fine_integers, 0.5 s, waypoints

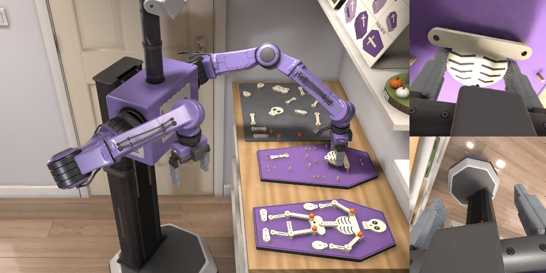R 343 -267 286, 0 0 -100, -38 -93 0, 94. L 651 327 50, 7 3 -100, 44 -90 0, 78. Base. Camera 866 -1117 1146, -39 71 -59, 88 48 -1
34325,-26749,28592,30822,-6062,27,9400,65135,32668,4968,-30410,-7124,-1164,7807,0,0,0

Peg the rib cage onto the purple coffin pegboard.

34322,-26751,28593,30775,-6191,35,9400,65135,32668,7568,-30410,-7127,-1169,6815,-2,0,-2
